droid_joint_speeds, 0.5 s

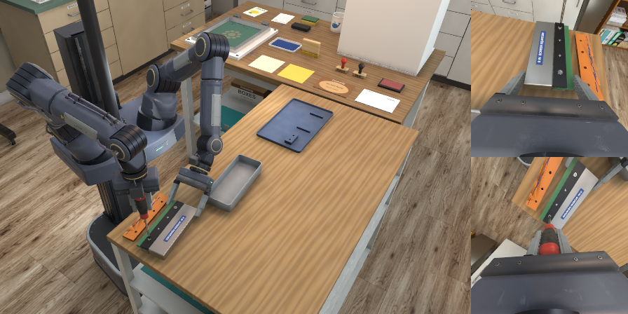R joints 5 32 16 75 -29 79 50, 534 -236 177, 0 0 -100, 57 82 0, 29. L joints -11 53 2 104 91 26 32, 503 -81 24, 26 -78 -58, -95 -32 0, 96. Torso joints 508. Camera 1221 -571 996, -53 53 -66, 71 71 1

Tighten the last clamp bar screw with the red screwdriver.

[-0.24, -0.02, -0.39, 0.00, 0.21, -0.06, 2.04, 1.00, 0.00, 0.00, 0.00, 0.00, 0.00, 0.00, 0.00, 0.21, 0.000]
